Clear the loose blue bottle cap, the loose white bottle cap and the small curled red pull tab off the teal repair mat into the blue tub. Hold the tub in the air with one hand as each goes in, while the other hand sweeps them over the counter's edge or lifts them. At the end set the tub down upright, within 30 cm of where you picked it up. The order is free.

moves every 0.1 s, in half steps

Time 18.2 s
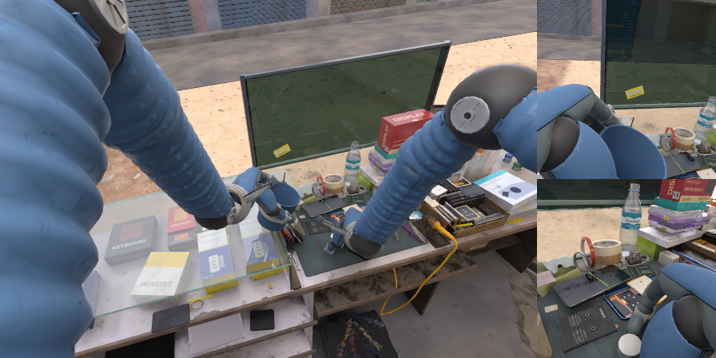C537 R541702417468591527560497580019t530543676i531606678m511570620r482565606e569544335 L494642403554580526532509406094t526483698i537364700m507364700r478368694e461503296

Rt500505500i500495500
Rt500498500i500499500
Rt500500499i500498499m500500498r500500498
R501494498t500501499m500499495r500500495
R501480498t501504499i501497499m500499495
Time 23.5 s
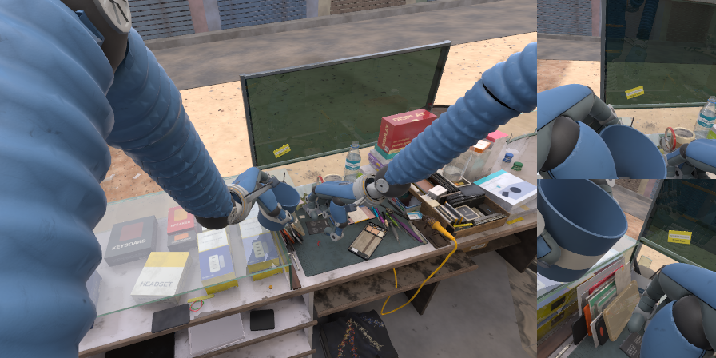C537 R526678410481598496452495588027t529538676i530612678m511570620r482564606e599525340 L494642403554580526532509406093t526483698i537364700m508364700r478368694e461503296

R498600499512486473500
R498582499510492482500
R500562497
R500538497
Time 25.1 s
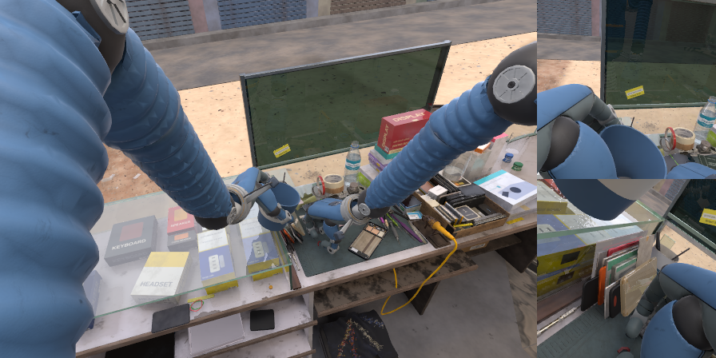C537 R526698412494600500446497584012t529548676i531601679m511570619r482564606e584539340 L494642403554580526532509406093t527483698i537364700m507364700r478368694e461503295

R496506505t501501499i501496499m500500495r500500496
R496506505t500500499i500499500m500500501r500501500
R497506503t500502500i500501500m500500502r500500501
R499508502
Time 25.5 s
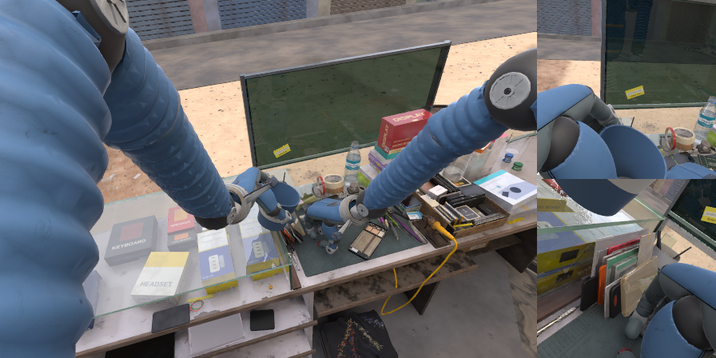C537 R526700413494600500446497584010t530549675i532599678m511570618r482565605e584542341 L494642403554580526532509406093t527483698i537364700m507364700r478368694e461503295

R498508499
R500508497
R500508497
R500506497
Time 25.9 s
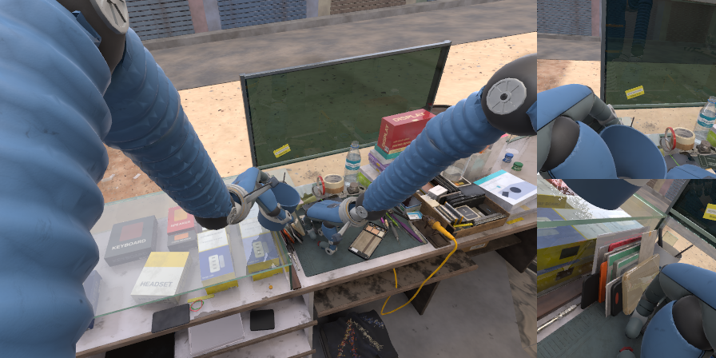C537 R526702414494600500446497584010t530550676i532600678m511570619r482565606e584544341 L494642403554580526532509406093t527483698i537364700m507364700r478368694e461503295

R500506497
R500496497 L500496497
hold
Rt500500501i500501501
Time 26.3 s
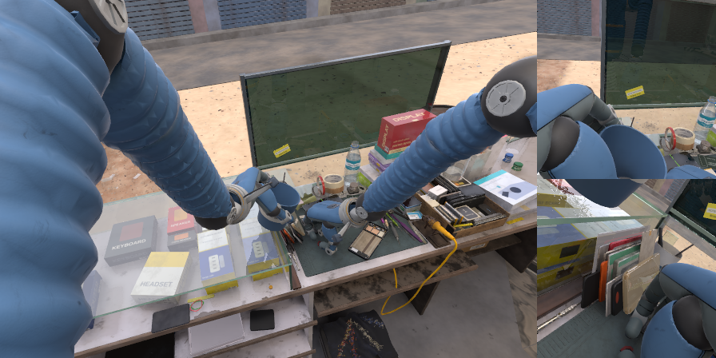C537 R526702414494600500446496584009t530550676i532600678m511570619r482565606e584544341 L493642403554580526532509406093t527483698i537364700m507364700r478368694e461503295

hold
hold
Ri499500500 Lt499488499m500504499
Rt500502500i500498500
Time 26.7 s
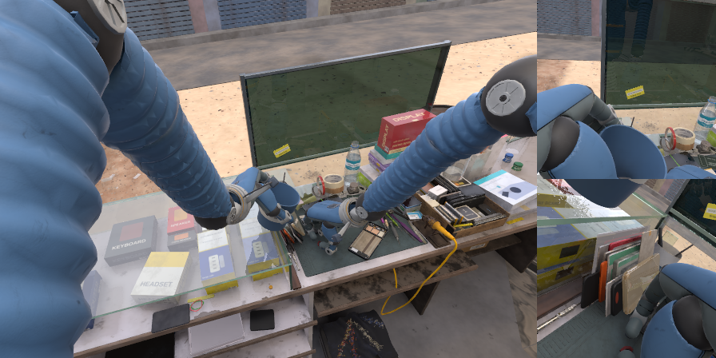C537 R526702414494600500446496584009t530550676i532600678m511570619r482565606e584544341 L493642403554580526532509406093t527483698i537364700m507364700r478368694e460503295

Rt499505500i500495500
Rt500505500
R498498496i501495500
R498500496t500502500i500495500
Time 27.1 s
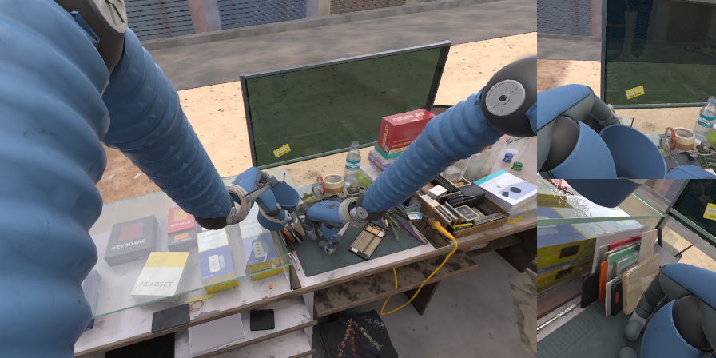C537 R526702414493600500446496584002t530555676i532595678m511570619r482565606e584544341 L493642403554580526532509406093t527483698i537364700m507364700r478368694e461503295

Rt500502500i501495500
Rt500503500i500495500
R501498496t500503500i501495500
Rt500504500i500496500
